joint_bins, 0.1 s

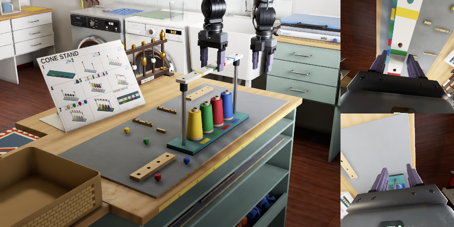R joints 62 77 -123 128 -39 -38 35, 182 -339 187, 0 0 -100, -100 0 0, 51. L joints 82 -1 -118 118 -69 -20 118, 223 -9 265, 0 0 -100, 100 0 0, 56. Torso joints 711. Base. Camera -615 1397 742, 55 -75 -37, -81 -59 -1

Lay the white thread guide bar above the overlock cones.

128 128 128 128 128 128 128 137 128 128 128 128 128 128 128 164 128 128 128 128
